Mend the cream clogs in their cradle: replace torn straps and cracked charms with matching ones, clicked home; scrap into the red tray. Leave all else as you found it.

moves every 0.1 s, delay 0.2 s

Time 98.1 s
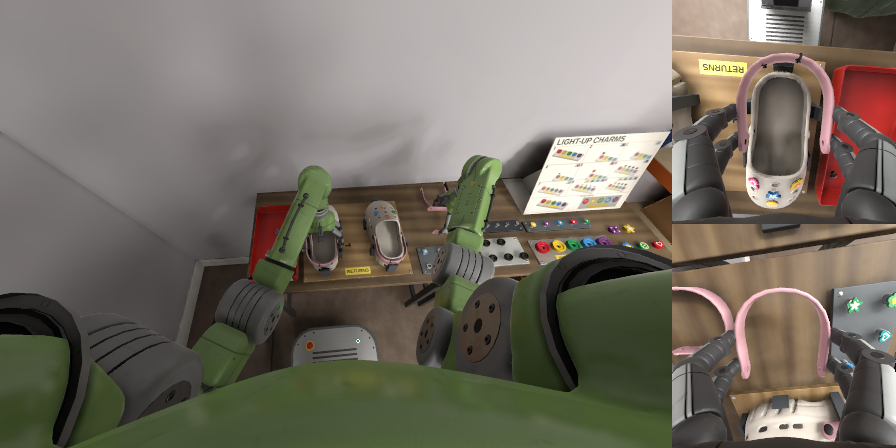C560 R596673358500600501496501400098t519441647i518556647m482556647r482441646e563612287 L485662329502599484401500486099t519558647i518443647m482443646r482559647e456609266 E495560

R452469498499519500500 L448500502502465501500e485502488
R448476498500520501500 L447505511501463501500e487504498
R446484498500520501500 L449507519501463500500e489504508
R443491497499520501500e490500499 L453509527501463500500e489504517
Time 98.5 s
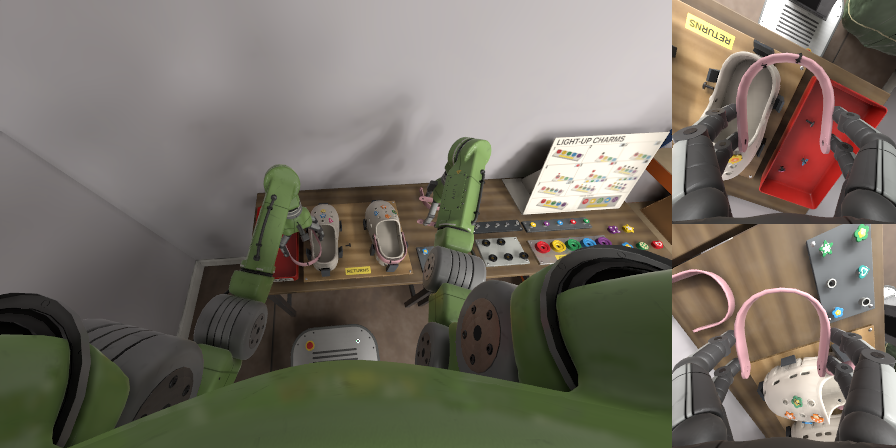C560 R579658358501600501472501404098t519441647i518556647m482556647r482441646e556609285 L467659328507599488415500447099t519559647i518443647m482443646r482559647e450608260 E495560

R442495496499519501500e482501496 L456512531501464500500e494502512
R442496493500519500500 L462515536500464499500
R442497490500519500500 L468518538500464498500
R443498486499519501500 L475522536500468498500
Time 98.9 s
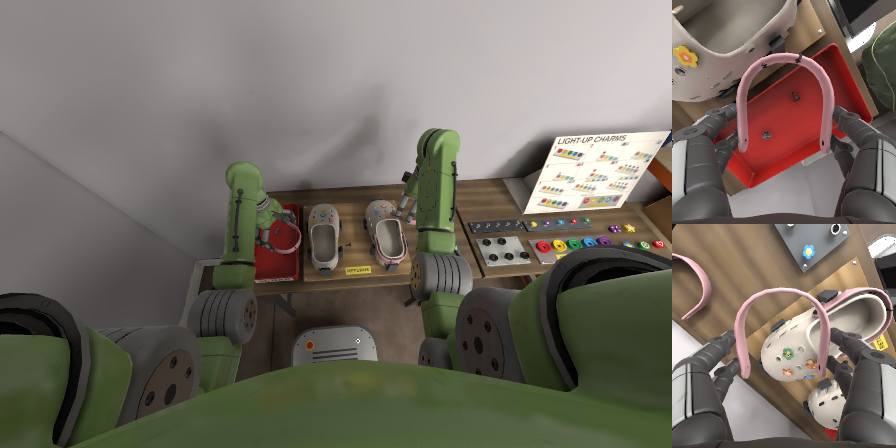C560 R556652357500600501446501416098t519441647i518556647m482556647r482441646e549609282 L447663338512599494454501411099t519559647i518443647m482443646r482559647e445608265 E495560

R445499483499520501500 L482526530500475499500
R446500479500520501500e486502488 L490529521501483499500
R448501476500519501500 L496529512501490500500
R450502472500519501500e489501485 L499527504
